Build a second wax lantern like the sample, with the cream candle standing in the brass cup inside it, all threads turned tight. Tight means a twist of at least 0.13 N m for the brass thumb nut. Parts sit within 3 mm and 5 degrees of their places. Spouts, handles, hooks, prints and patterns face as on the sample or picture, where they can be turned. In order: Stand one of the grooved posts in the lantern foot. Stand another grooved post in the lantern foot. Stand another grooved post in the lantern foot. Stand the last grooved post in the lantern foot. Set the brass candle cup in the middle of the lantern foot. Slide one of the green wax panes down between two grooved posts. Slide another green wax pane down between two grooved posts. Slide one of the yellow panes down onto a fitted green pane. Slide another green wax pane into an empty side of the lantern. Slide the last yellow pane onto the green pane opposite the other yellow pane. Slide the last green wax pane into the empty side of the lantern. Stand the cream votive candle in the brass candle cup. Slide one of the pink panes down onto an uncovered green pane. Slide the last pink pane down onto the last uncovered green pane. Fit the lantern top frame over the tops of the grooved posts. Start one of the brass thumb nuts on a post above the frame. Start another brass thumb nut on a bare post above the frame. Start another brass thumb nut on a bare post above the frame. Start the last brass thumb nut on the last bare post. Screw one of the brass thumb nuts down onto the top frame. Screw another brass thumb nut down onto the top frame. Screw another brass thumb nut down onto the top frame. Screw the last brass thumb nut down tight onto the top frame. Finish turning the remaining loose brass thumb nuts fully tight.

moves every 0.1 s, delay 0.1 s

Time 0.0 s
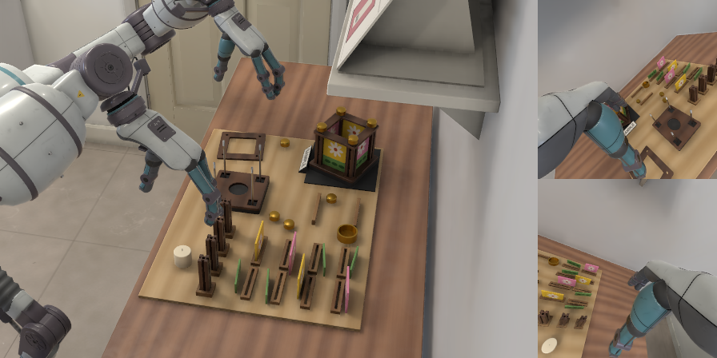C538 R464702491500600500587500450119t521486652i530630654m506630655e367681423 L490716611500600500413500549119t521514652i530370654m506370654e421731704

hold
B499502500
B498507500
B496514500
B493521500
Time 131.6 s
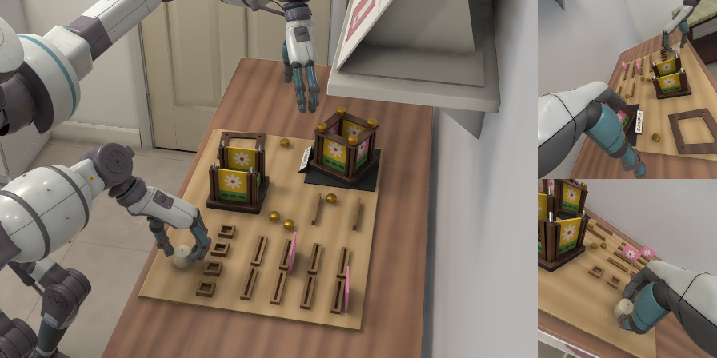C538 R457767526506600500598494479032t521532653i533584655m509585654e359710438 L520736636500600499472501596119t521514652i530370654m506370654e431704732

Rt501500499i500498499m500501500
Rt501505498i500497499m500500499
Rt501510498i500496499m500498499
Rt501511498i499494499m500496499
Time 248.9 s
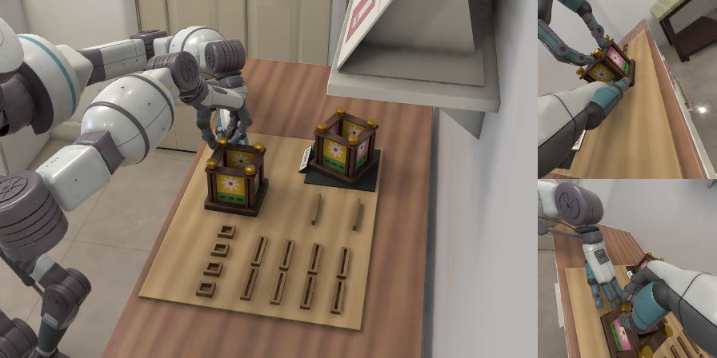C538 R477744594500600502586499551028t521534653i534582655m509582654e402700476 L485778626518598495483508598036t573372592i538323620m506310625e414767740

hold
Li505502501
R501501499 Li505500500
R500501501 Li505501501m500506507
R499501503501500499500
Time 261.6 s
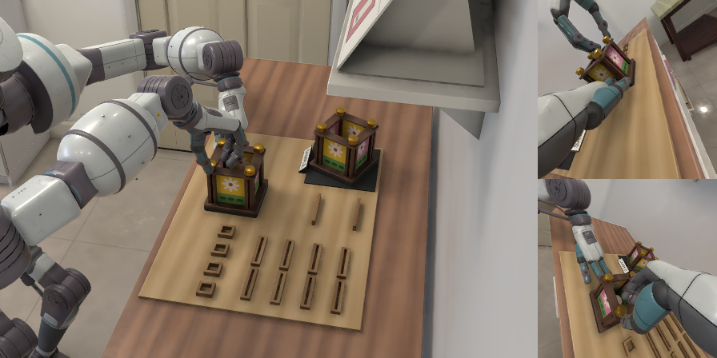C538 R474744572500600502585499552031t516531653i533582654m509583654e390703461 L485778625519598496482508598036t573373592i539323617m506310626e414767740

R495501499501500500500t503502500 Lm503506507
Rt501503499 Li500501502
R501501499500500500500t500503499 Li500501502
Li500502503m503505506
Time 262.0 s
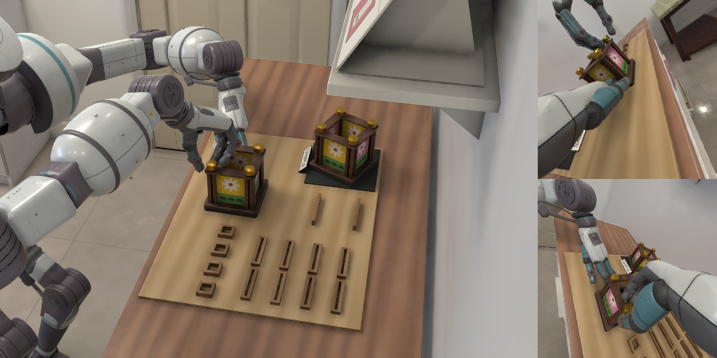C538 R471744573501600502585498552031t522531654i533582654m509583654e389703460 L485778625519598496482508598036t573373592i539323618m506310625e414766740

Rt500502500i500499500m500498500 Lm503507507
R501501499t500504500i500496500m500495500 Li500502503
R500501500501500499500t500504500i500496500 Li500502503m503506506
Rt500504500i500495500m500495500 Li500502503
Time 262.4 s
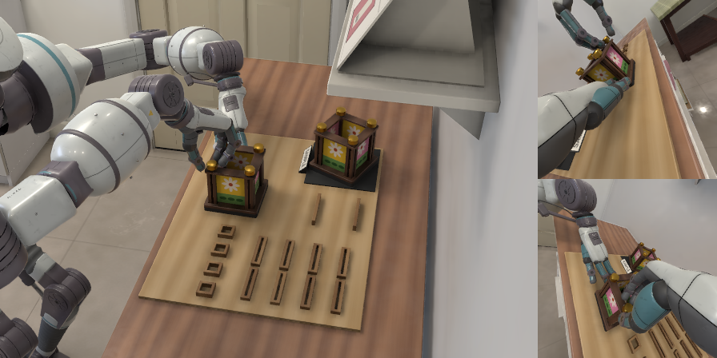C538 R471744573501600502585498552026t522535653i533581655m509581654e389703460 L485778625519598495482508598035t573373592i538323619m506310626e414766740

R501501499500500500500t500504500i500495500m500495500 Lm504506506
R501501499t500504500i500495500m499500500 Li500501503
R501501499500502500500t499499500i500495500m500501499
R502501499500510500500i500495500 Li501501502
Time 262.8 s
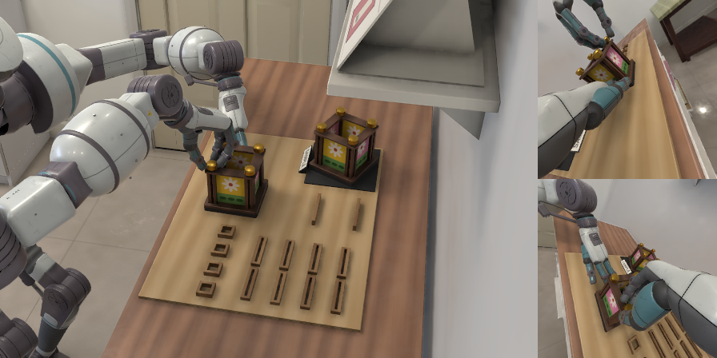C538 R471744573502600502585497552018t522538653i533574655m509578655e389703460 L485778625519598495483508598035t573373592i537323620m506311626e414766740

R503501499500521500500i500495500 Li501500500
R503501500500532500500i500495500e505472516
R503501500500539500500i500495500 Li501501501m505506506
R503500499500542500500t501505499i500499499m500499500e513466530 Li502500500
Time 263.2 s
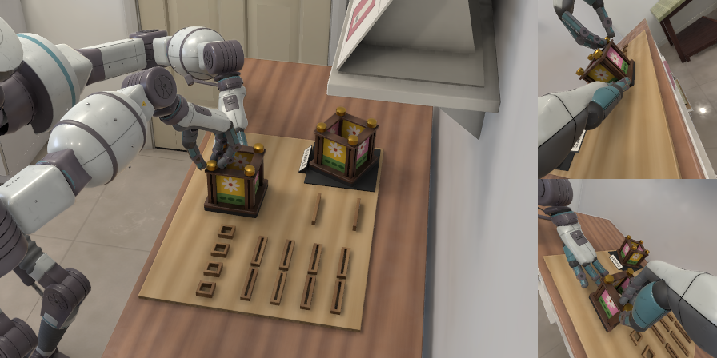C538 R471744573502600502597498526017t521536653i534568655m509579654e390697463 L485778625518598495483508598035t573373592i537323620m506311626e414767740

R504501498499543500500t501511497i499497498m499495498 Li502501501m505506507
R504501498499544500500t502516495i499495497m499492497e520471541 Li502500500
R504500497499544500500t501515496e520475543 Li501501500
R503500496499543500500i499495498e520480544 Li501500499
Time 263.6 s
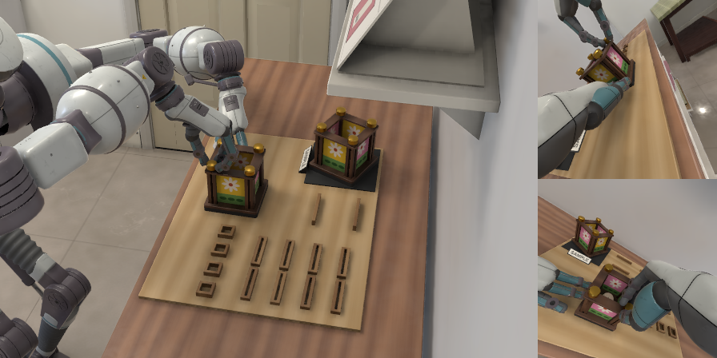C538 R472744573503600502593498464011t522540652i533566654m509578654e396685477 L485778625518598495483508598036t573373592i538323620m506310626e414766740

R503500497499543500500e520486542 Li501501500m505506507
R502499496499543501500 Li501500499
R502500496499543501500t500514496m500493498e516488542 Li501501500
R502500497498543501500e513488541 Li501500498m504505505
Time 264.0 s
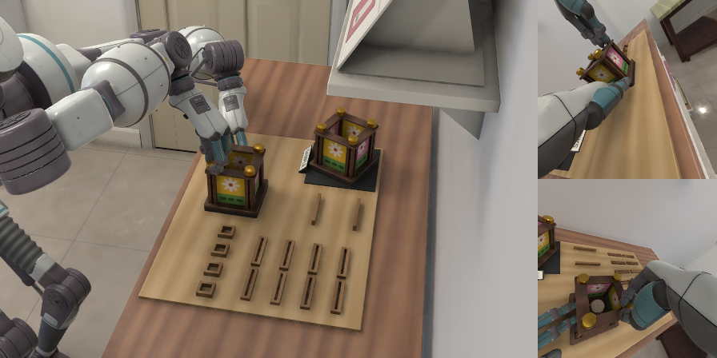C538 R472744573503600500553499415008t523542652i533564653m509577654e405679494 L485778625518598495483508598036t573373592i538323620m506310626e414766740

R501500497498543501500e513494537 Li501500498m504506506
R500501497499543501500e508490535 Li500501499m504505505
R499500496500541500500e502482534 Li500499496m504506506
R499500497500535500500t501514496i499497500m499492497e499482529 Li500498495
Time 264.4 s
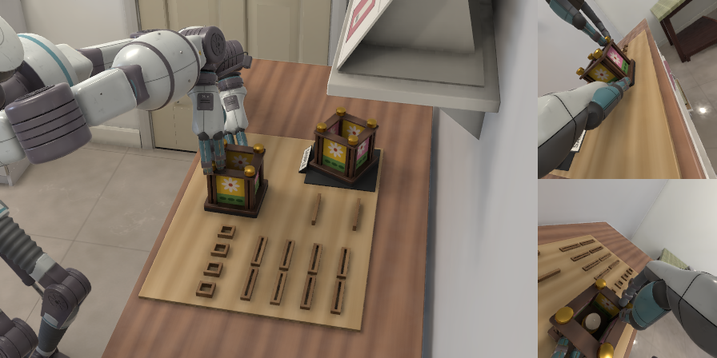C538 R473744572501600498492498400007t522543652i533563653m509577654e410675510 L485778625518598495483508598036t573373592i538323620m507310626e414766740

R499500498500528501500e500489521 Li501497493
R499500498500516501500m499490496 Li501497494
Rt502516495i499497499m500489496 Li501496492m503508509
Li501500500
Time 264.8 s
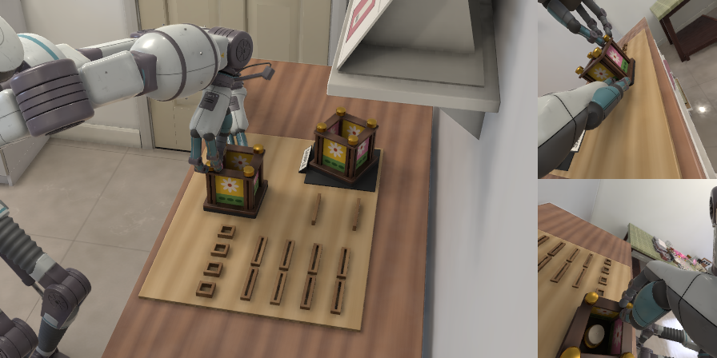C538 R473744571500600496453497412008t521542653i533562653m509579655e410670519 L485779625519598496483507598038t573373592i538321615m507308623e414766740

Li500500502m503509510
Rt502512496i500498499m499491496 Li500501503m503510511
Rt501504499i500499500m499497499 Li500501502m502510512
Rt500499500i500501500m500501500 Li500501502m502511512
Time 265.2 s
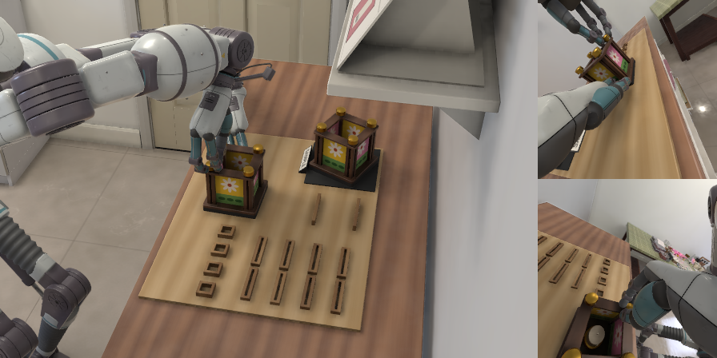C538 R473744571500600496452497412009t521541653i533562653m509579655e410670519 L485779625519598496483507598037t573373592i538321616m507308623e414766740

Li500501503
Ri500502500m500501500
Rt500500499i500502500m500501500 Li501501502m502511511
Rt500498500i500504501m500503500
Rt501494500i501512501m500506499 Li501501502m502511511
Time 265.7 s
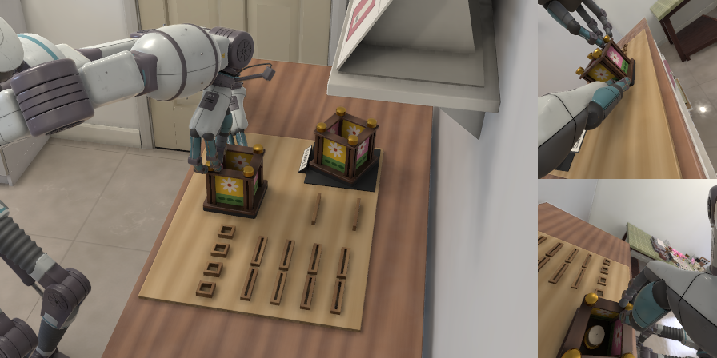C538 R472744571500600496452497412013t520538653i533563653m509581656e410670519 L485778624519598496483508598036t573373592i537322618m507310625e414766740

Rt501493500i501516501
Rt501496500i501523500m500502499 Li502501502m502511511
Rt500500501i500513501m500499500
Rt500501500i500503501m500497500 Li503500500m503510511
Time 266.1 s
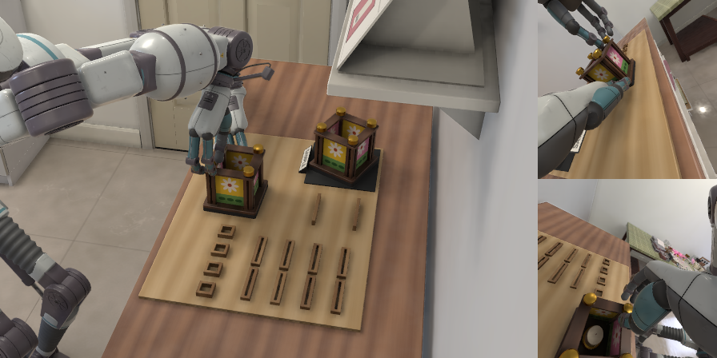C538 R472743571500600496452497412032t521532653i534584654m509586655e410670519 L485778624519598496483508598036t573373592i537322619m506310625e414766740

Rt500501500m500497500
Ri500497500 Li503501500
Li503500499m502511512
Li503502501
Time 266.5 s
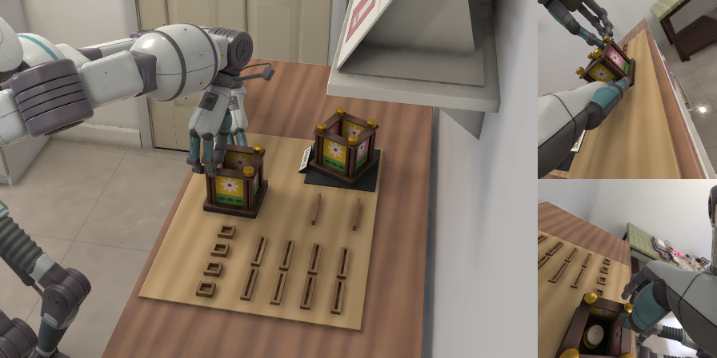C538 R472744571500600497453497412029t521533653i534583655m509583655e410670519 L485778625519598496483508598036t573373592i537322618m507310625e414766740

R501501499500498500500 Li503502502m502511511
R501501499500486500500e498502491 Li503503503m502510510
R500501499501472501500e498508479 Li503502502m502510510
R499501500501458501500e495508469 Lm502511511
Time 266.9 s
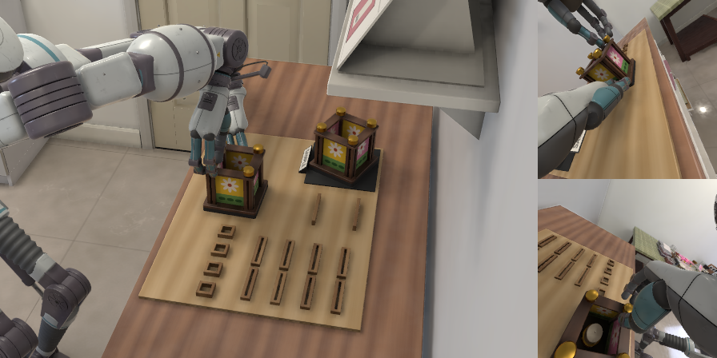C538 R472744571500600497466497406029t521533653i534583655m509583655e409670518 L485778624519598496483508598036t573373592i538322618m507310625e414766740

R499501500501449500500
R499501501501444499500e480497457 Li502501502m502511512
R498501500501443499500
R499501500501443500500e474505447 Li502502503m501512512
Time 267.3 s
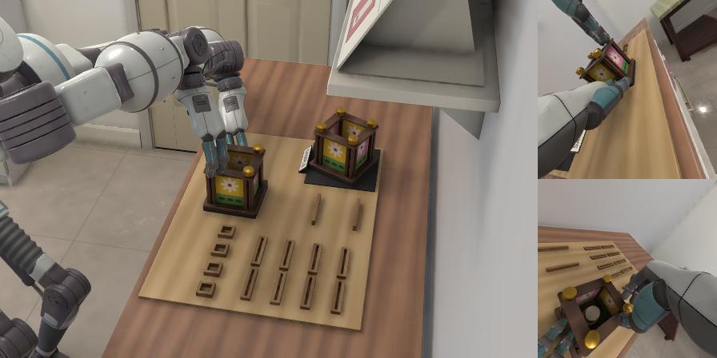C538 R472744572501600499539498408029t522534653i534583655m509583655e405672503 L485778624519598496482508598036t573373592i538322618m507310625e414766740

R500501499501443500500 Li502503504m501511511
R500500500501444499500e473522442
R500501500502446499500 Lm501511511
R500501501502450499500e478533452
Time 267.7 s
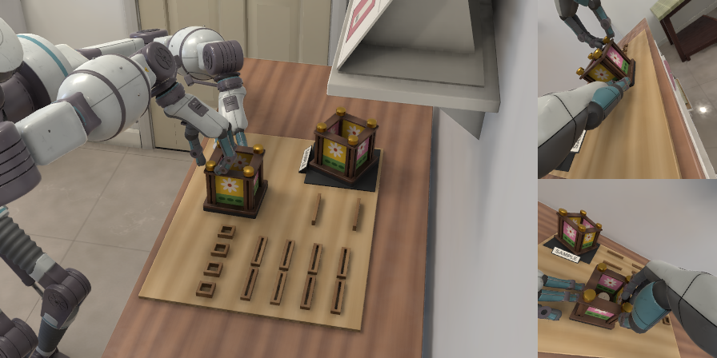C538 R471744572502600500594498467029t522534653i534583655m509583655e395677480 L485778624519598495483508598036t573373592i537323620m506311626e414766740

R500502500502454500500 Li503502502
R500501500501457500500
R501501500502462500500e492532477 Li503502502
R502501500502470500500
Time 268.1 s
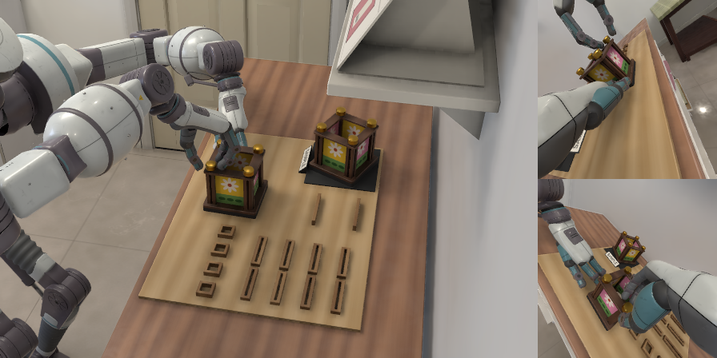C538 R470744572502600500594498533029t521534653i534583655m509583655e388691464 L485778624519598495483508598036t573373592i537323619m506311626e414766740

R501501499502484500500 Lm502510510
hold
R501500500
hold
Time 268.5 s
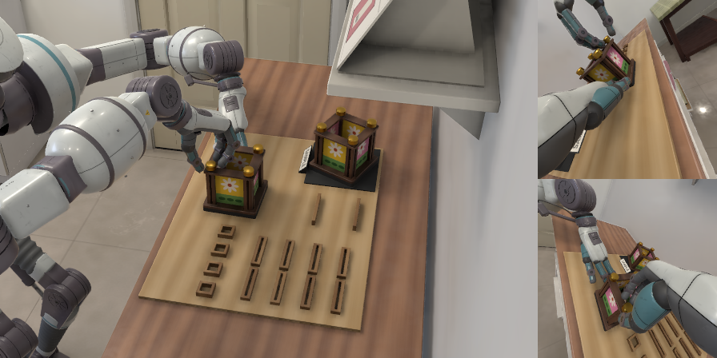C538 R470744572502600502586497551029t521534653i534583655m509583655e386698460 L485778624519598495483508598036t573373592i537323619m506311626e414766740

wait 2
R501501500
Li503503503
R501500500
R501500500
Li504503503
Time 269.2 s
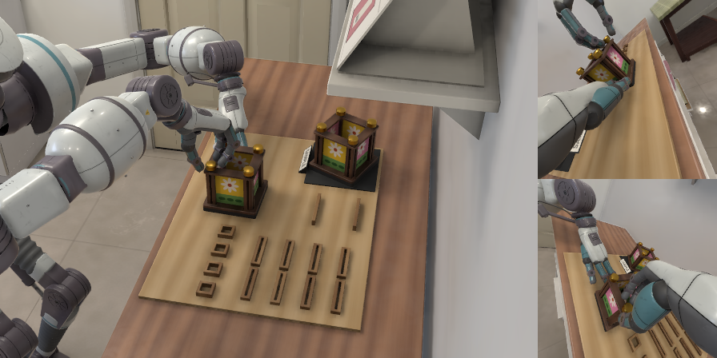C538 R470744572501600503586497551029t521534653i534583655m509583655e386698460 L485778624519598496483508598036t573373592i537323619m506311626e414766740

Ri500499500m500499500
R501502501t500504500i500496500m500495500
R501503502500499500500i500495500m500495500
Rt500504500i500495500m500495500
Rt500504500i500495500m500495500 Lm501510510
Rt500504500i500495500m500499500
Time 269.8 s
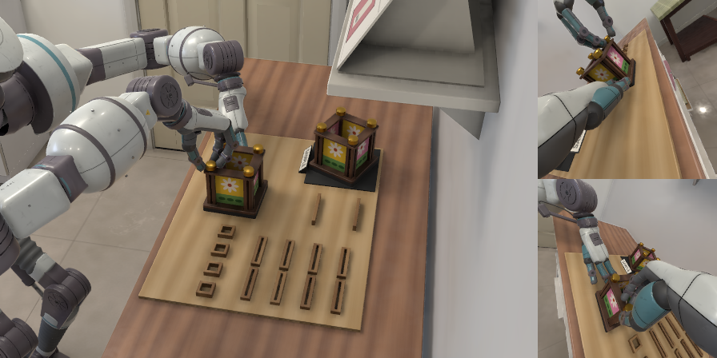C538 R470744573501600503586497552020t522537653i534578655m509578655e387698460 L485778624519598496482508598036t573373592i538323619m507311626e414766740

Rt500504500i500495500m500501500
Rt499500500i500495500
Ri500495500 Li503503504
R501501500500502501500i500494500
